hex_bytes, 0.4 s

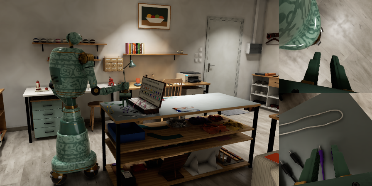R -131 530 2016, 5 78 -63, -100 -1 -9, 24. L -849 849 2471, -12 98 -15, -79 0 61, 20. Base. Camera 1404, 0 20 98, 100 -1 0

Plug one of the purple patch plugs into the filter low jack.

6077646B67D9A55838C8F800800800800800800D1F800800800
